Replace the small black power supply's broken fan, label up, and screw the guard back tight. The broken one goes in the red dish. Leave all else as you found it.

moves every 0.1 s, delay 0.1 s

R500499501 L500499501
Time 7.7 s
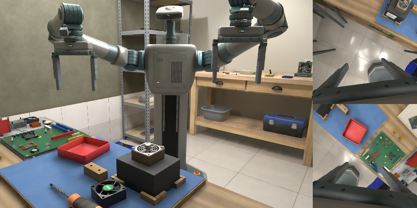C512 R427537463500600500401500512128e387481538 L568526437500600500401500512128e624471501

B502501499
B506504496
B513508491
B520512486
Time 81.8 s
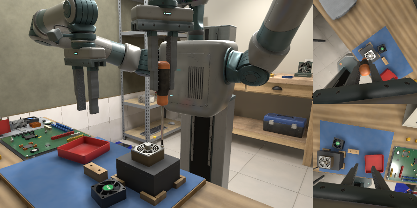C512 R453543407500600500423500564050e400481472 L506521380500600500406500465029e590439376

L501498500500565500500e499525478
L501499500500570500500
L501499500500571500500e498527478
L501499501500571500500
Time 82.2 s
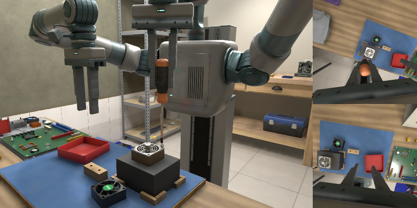C512 R453543407500600500423500564050e400481472 L506521380500600500409500541029e590448369

L501499501500571500500e495526481
L501500501500571500500
L500500500499571500500e494524484
L500499500500572500500
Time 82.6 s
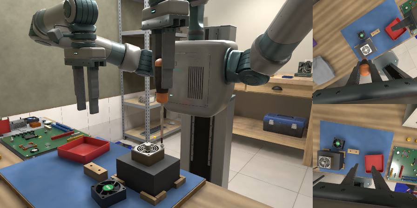C512 R454543407500600500423500564050e400481472 L506521380500600500475500597029e589457362

L500499501500572500500e493523487
L501499501500572500500
L501499501499571500500e492522489
L500499501500571500500
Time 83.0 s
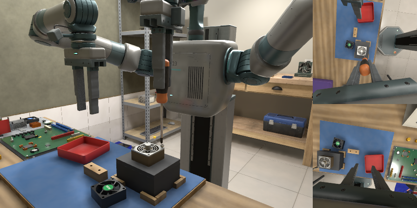C512 R453543407500600500423500564050e400481472 L506521380500600500560500580029e587465358

L500499501500571500500e491522490
L500500501500572500500
L500501501499572500500e491522491
L500503502500572500500
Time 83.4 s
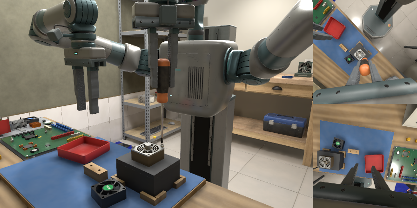C512 R453543407500600500423500564050e400481472 L506521380500600500600500503029e584473354

L500503502500571500500e490523492
L500504501500571500500
L501503501500571500500e491521494
L500502501500564500500e494515496
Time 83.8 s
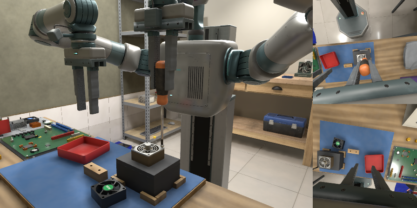C512 R454543407500600500423500564050e400481472 L506522380500600500565500424029e581481351

L500502501500523500500e504495501
L500501501500477500500
L501501500500444501500e511480506
L501501500500432501500
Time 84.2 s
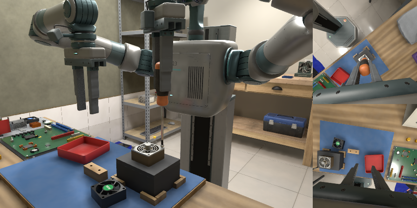C512 R454543407500600500423500564050e400481472 L506522380500600500551500414029e582477353

L501501500500428501500e509479508
L500501501500427500500
L500501501500427500500e507479509
L500501501500428500500
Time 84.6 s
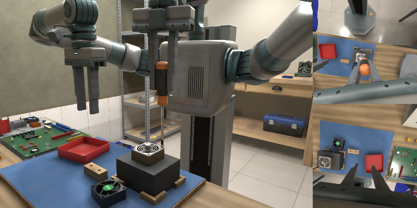C512 R454543407500600500423500564050e400481472 L506522380500600500599500484029e586469356

L500501501500428501500e507479510
L501501501500428501500
L501501501500431501500
L500501501500435501500
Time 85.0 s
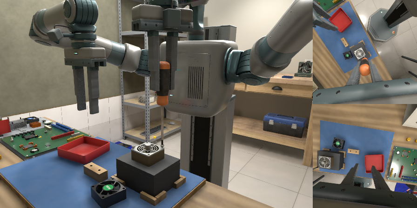C512 R454543407500600500423500564050e400481472 L506522380500600500575500567029e588462359

L500501501500436500500
L500501501500433500500
L500501501500429500500e502480512
L500501501500428500500
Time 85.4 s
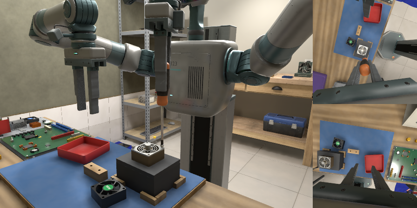C512 R453543407500600500423500564050e400481472 L506522380500600500503500600029e589456363

L500501501499427501500e502475517
L500501501499427501500
L500501501499427500500e500474520
L500501501500428500500
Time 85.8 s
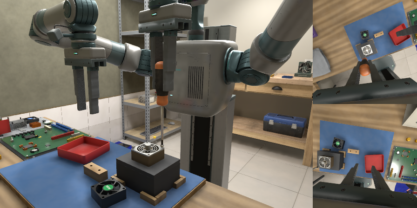C512 R454543407500600500423500564050e400481472 L506522380500600500423500564029e590447369

L500501500500428501500e498473523
L500501500500427501500
L500501500499440500500
L500501501499464500500
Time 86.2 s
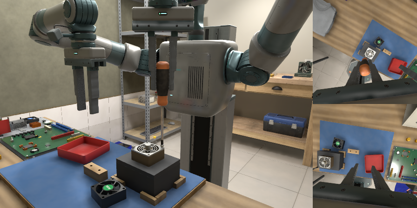C512 R454543407500600500423500564050e400481472 L506522380500600500402500481029e589437377

hold
L501501500
hold
hold
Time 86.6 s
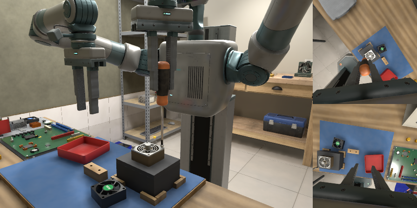C512 R453543407500600500423500564050e400481472 L506522381500600500408500462029e589436379

R501499501500500500475 L501499500500490500500e500504497
L501496500500480500500e500504497
L501492500500474500500e501505495
L501488501500474501500e501502497
